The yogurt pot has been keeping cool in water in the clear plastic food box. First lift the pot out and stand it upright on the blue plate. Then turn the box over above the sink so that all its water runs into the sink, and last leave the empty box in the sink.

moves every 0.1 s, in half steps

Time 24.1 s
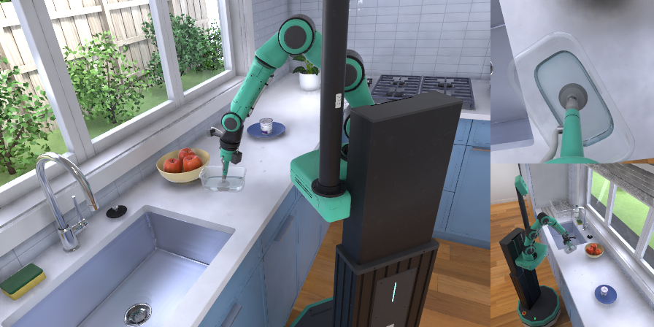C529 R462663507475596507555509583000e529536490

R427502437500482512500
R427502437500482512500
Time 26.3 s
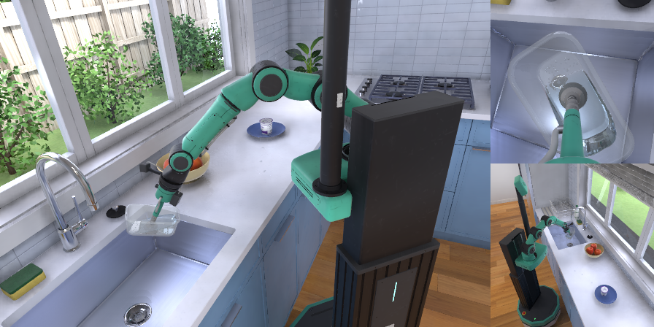C529 R409664459448585494518518597000e507560471

R491504504
hold
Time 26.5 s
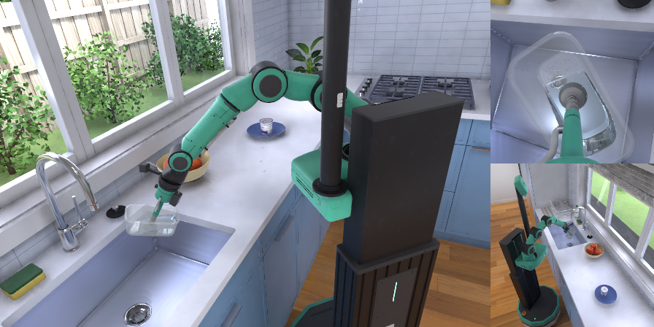C529 R408665459448585494518518597000e507561471

hold
hold
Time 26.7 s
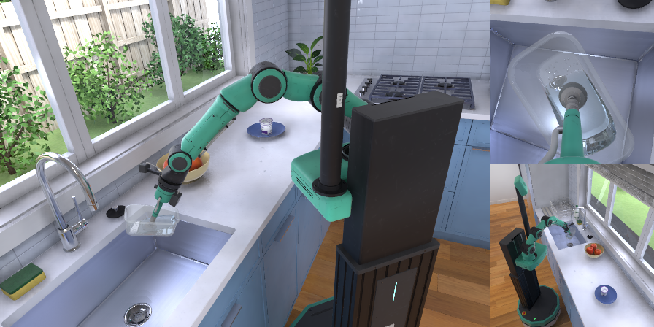C529 R408665460448585494518518597000e507561471

hold
hold
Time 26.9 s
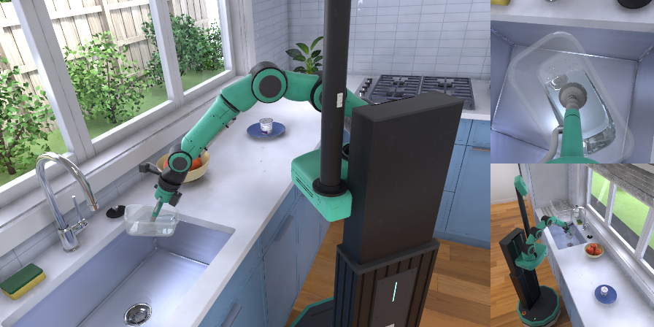C529 R408665460448585494518518597000e507561471

hold
hold
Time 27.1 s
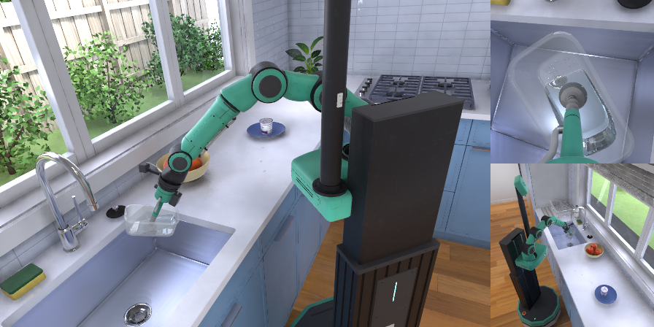C529 R408665460448585494518518597000e507561471

hold
hold
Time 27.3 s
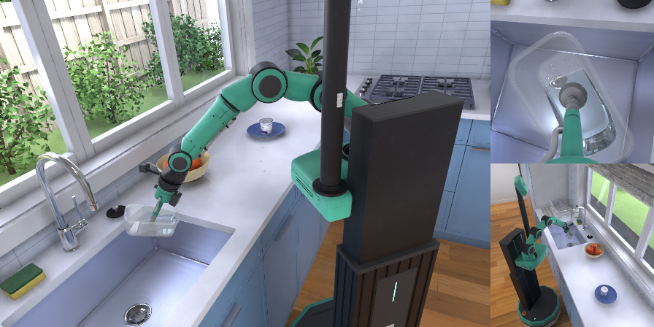C529 R408665460448585494518518597000e507561471

hold
R497498501499500506500
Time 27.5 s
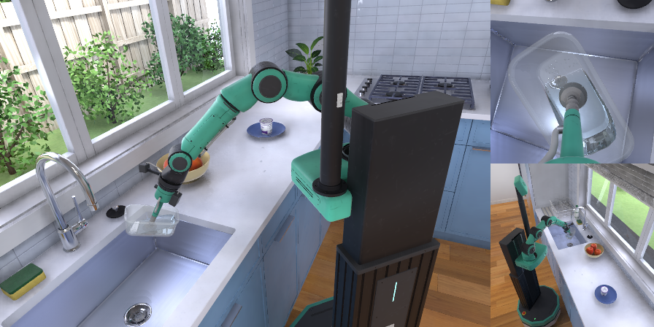C529 R408665460448585494518518597000e507561471

R496496500498500512500
R495494497497500519500
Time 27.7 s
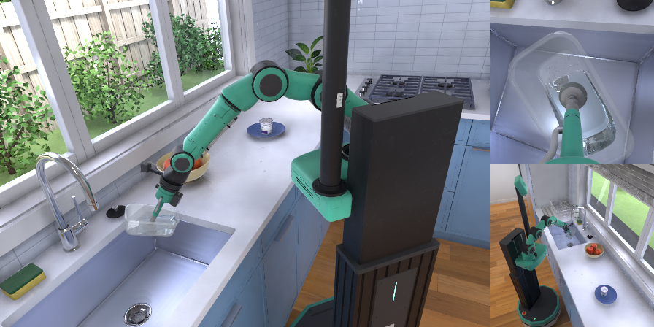C529 R408664459446584494517519597000e508560471

R493492496496500525500
R491492500497500521500
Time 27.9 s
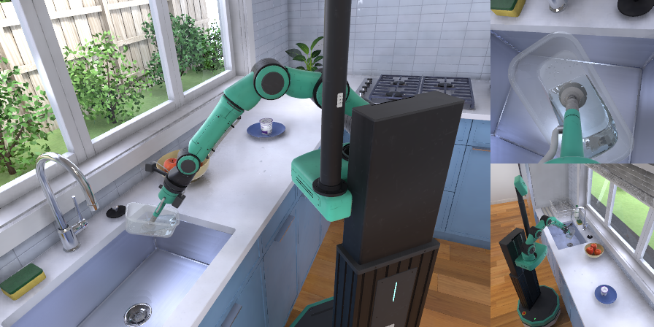C529 R408663459438578492515522596000e509559471

R493494501498500512500
R496496503497500510500
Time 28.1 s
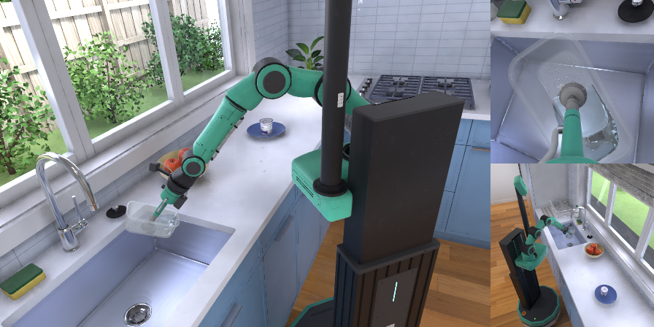C529 R407663459434575492515523596000e509558471

R496498503499500511500
R496498503499500511500
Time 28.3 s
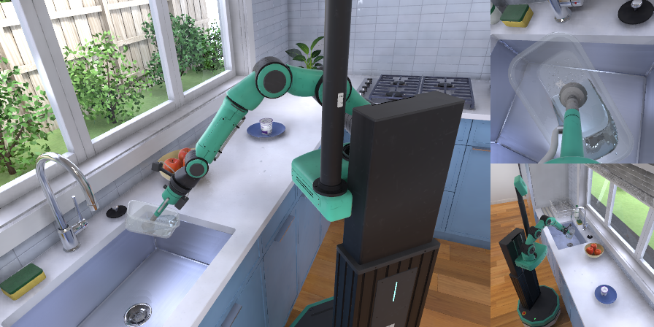C529 R407662459431572492514524596000e510558471

R497498501500500509500
R497496501498500508500
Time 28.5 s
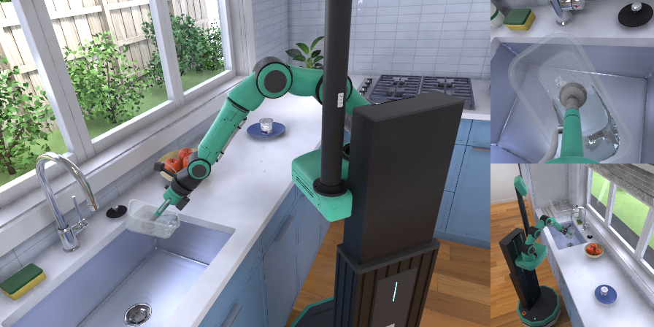C529 R407662459429570492513525596000e510558471

R496496500497500510500
R495490502497500519500
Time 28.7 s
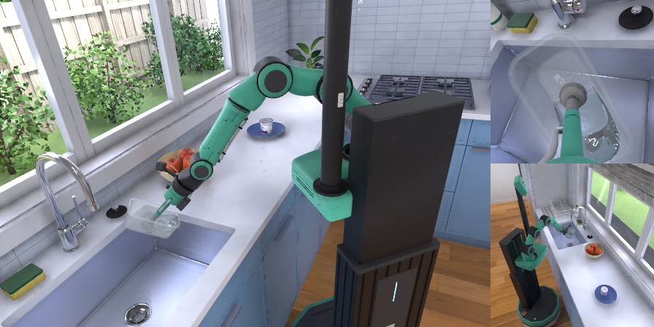C529 R407661459427567491512526596000e510558471

R494482499497500530500
R496476500496500537500
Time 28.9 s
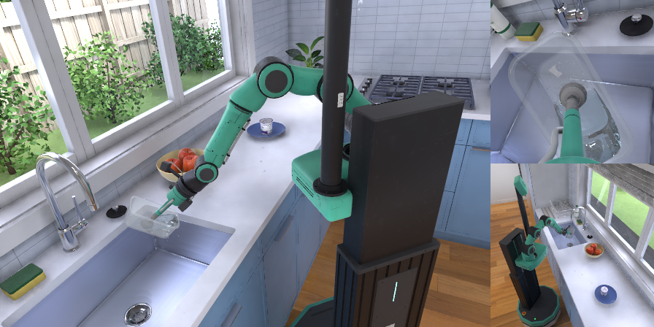C529 R407660459422562491510528596000e511558471

R497476501495500538500
R497476501495500538500
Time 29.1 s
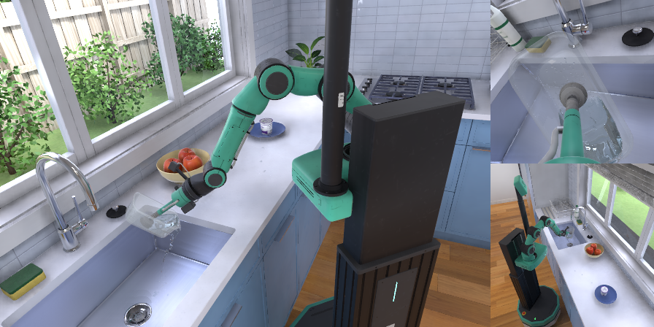C529 R407656459412547490505531595000e510560471

R499478502495500538500
R504482502495500538500
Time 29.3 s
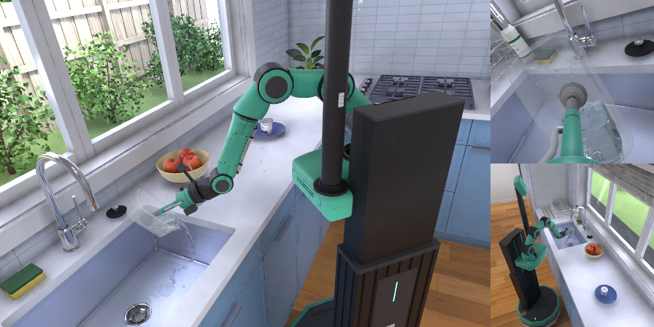C529 R407654459407534489501532595000e510563471

R508486502495500538500
R512488502495500538500
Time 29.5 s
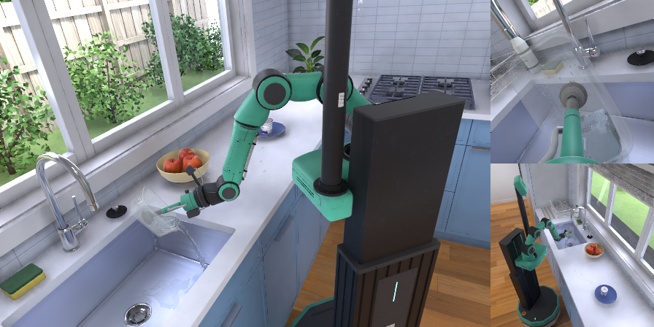C529 R408653459404525489498533594000e508567470

R514486503495500538500
R519480503495500538500
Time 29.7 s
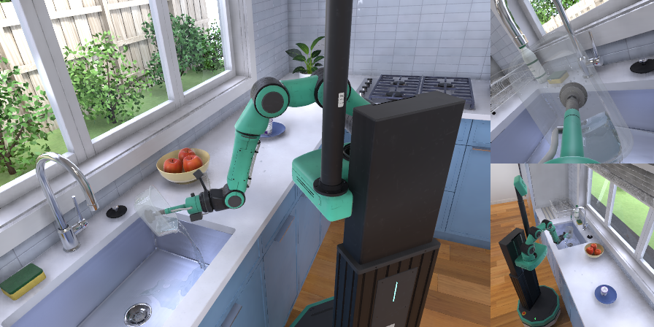C529 R410651459401507489492534594000e507573470

R519472503494500540500
R516460504494500540500
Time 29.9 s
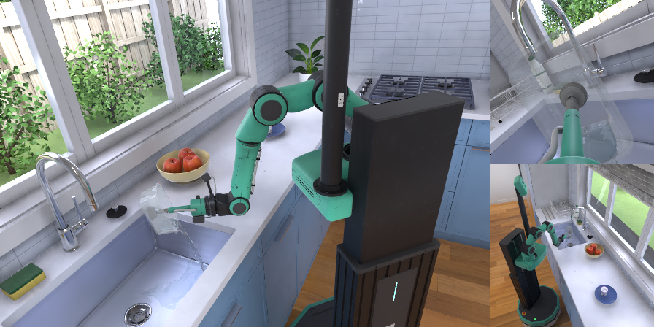C529 R412649459401497489488534593000e506578470

R511448504495500538500
R505436503495500538500
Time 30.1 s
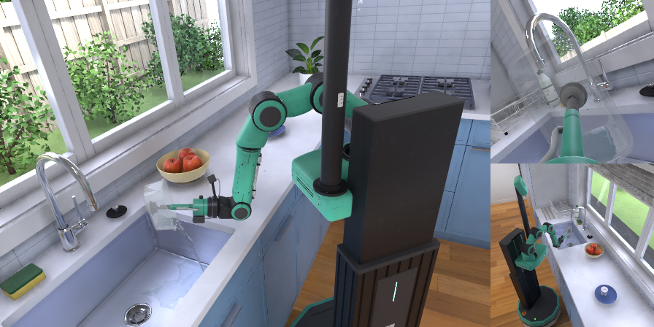C529 R414642460403479489482534592000e505581470

R499430502495500538500
R491426500495500538500
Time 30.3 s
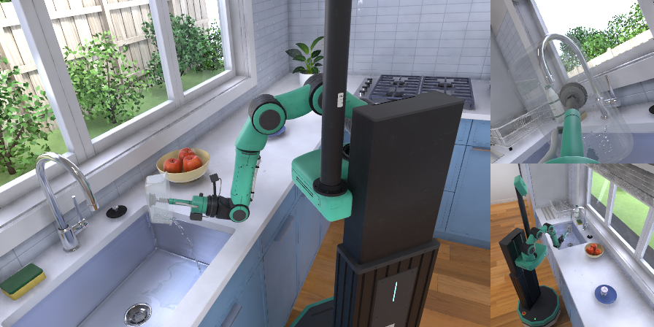C529 R415634460407466489478533592000e505583470

R482424499495500538500
R478426499495500538500
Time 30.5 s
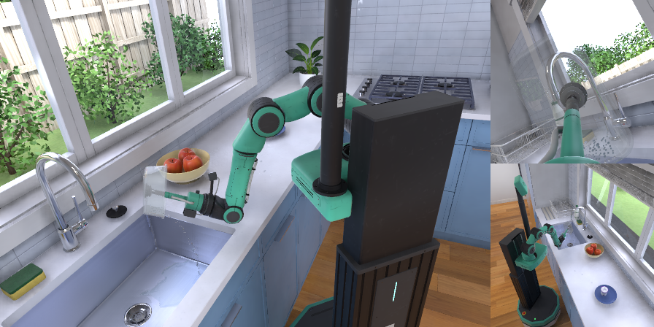C529 R413626459412453490473531591000e504585470

R475428500495500538500
R478430499495500538500
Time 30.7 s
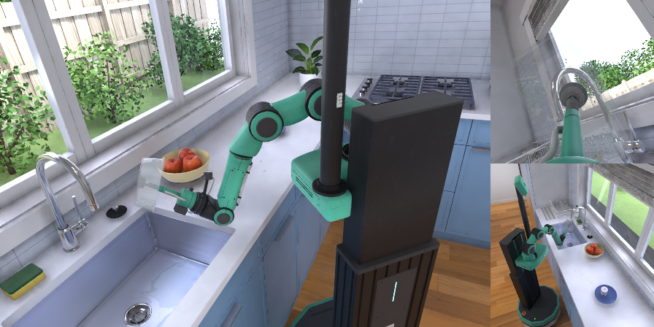C529 R411618459420441491469528591000e503589470

R482430499495500538500
R488426500496500537500
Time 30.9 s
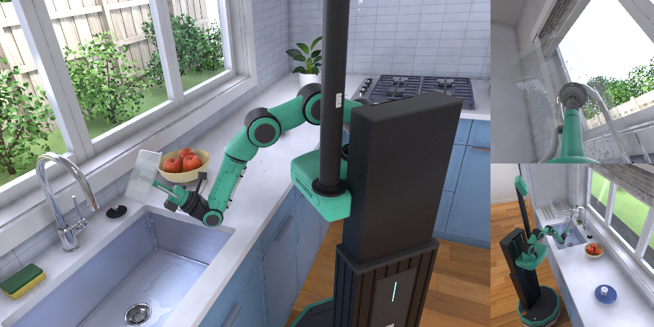C529 R409610459429430492465525590000e502593470

R495418502496500537500
R499408502496500537500
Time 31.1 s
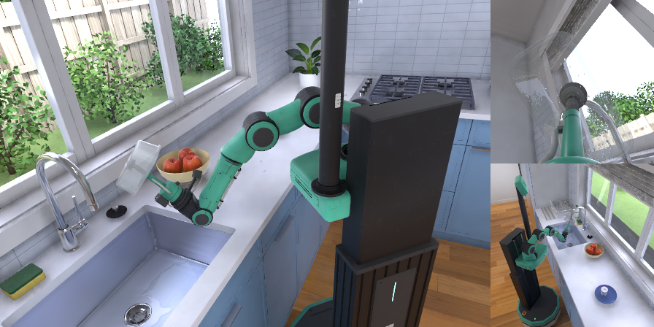C529 R408601459439421493462521590000e501595470

R501402503495500534500
R502396501496500532500
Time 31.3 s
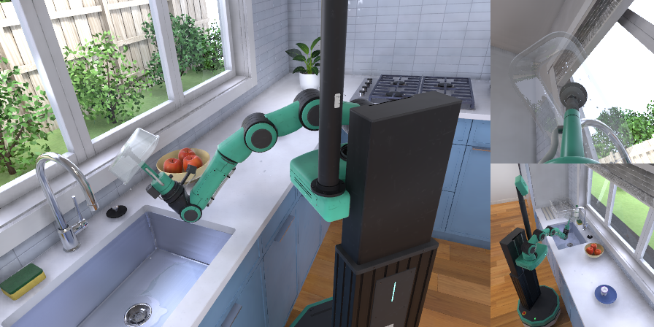C529 R408593459448415494460518590000e500595470

R506394501496500532500
R508398502495500529500
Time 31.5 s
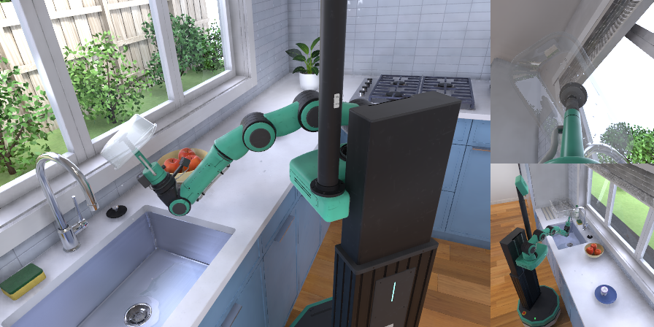C529 R408578459461408495458514590000e500594469

R508410502496500523500
R510428503498500520500
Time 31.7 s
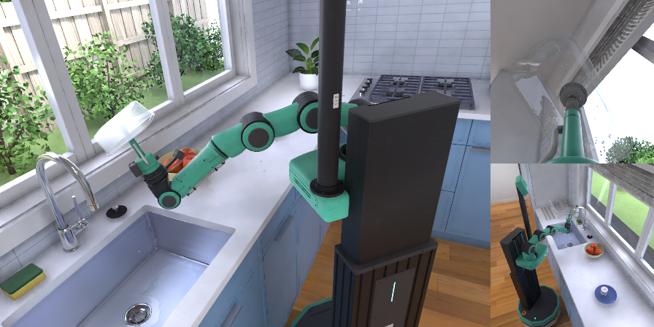C529 R408569459469405497456511589000e499593469

R508452502500500513500
R505476503499500506500
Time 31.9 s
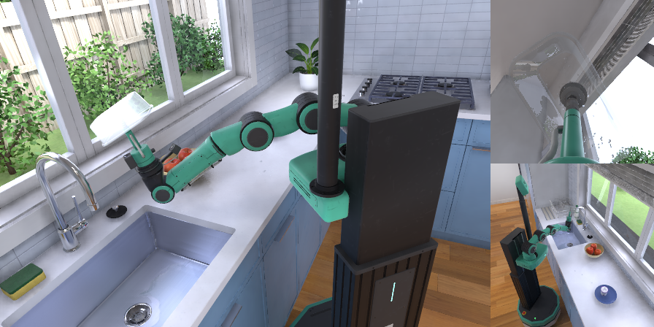C529 R409564459473404497456509589000e499593469

R506488501
Re517542502
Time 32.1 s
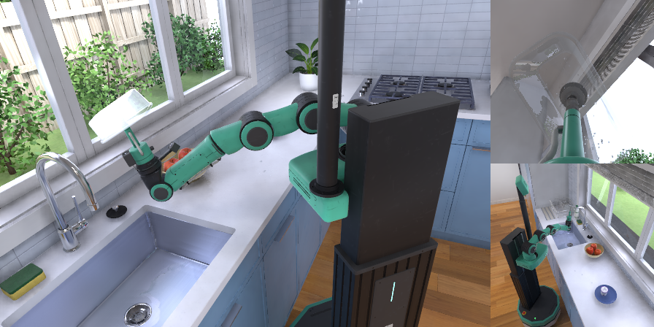C529 R409562459474404497456509589000e499593469

Re516544500
hold
